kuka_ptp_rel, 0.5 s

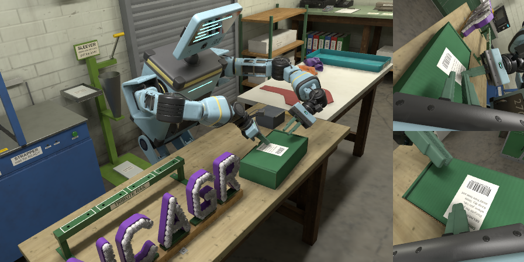R joints 135 26 -115 114 -125 41 64, 534 6 98, 48 48 -74, 70 -72 -1, 0. L joints 119 31 -102 66 -19 67 -45, 594 76 140, -21 -87 -45, -76 -15 64, 14. Torso joints 380. Base. Camera 1174 -1063 829, -62 63 -47, 74 67 -7

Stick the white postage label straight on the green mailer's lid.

R: PTP_REL {A1 -0.13, A2 -2.44, A3 -1.44, A4 -8.54, A5 6.32, A6 -4.72, A7 -7.40}
R: GRIP(0.3)
L: PTP_REL {A1 15.82, A2 19.87, A3 -8.89, A4 30.13, A5 -9.61, A6 -14.78, A7 11.89}
L: GRIP(40.4)
SET_torso({t1 1.5})
